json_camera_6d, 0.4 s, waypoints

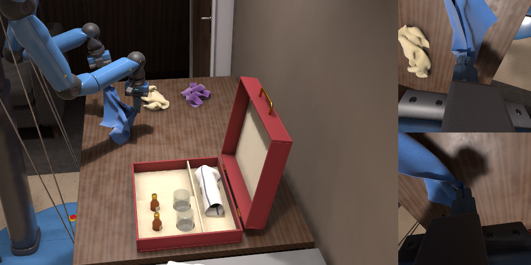R -262 -100 2142, -4 84 54, 100 5 0, 1. L -410 -234 2219, 19 84 51, -96 26 -6, 2. Base. Camera 1172, 1 -85 -53
{"right": {"position": [-0.262, -0.100, 2.142], "rotation": [0.029, -0.539, 0.842, 0.999, 0.049, -0.004], "gripper": 0.001}, "left": {"position": [-0.410, -0.234, 2.219], "rotation": [0.183, 0.480, -0.858, -0.964, 0.258, -0.062], "gripper": 0.002}, "base": [0.000, 0.000, 0.000]}

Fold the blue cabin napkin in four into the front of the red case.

{"right": {"position": [-0.251, -0.113, 2.108], "rotation": [0.012, -0.568, 0.823, 1.000, -0.005, -0.019], "gripper": 0.000}, "left": {"position": [-0.391, -0.243, 2.199], "rotation": [0.448, 0.352, -0.822, -0.871, 0.382, -0.311], "gripper": 0.000}, "base": [0.000, 0.000, 0.000]}
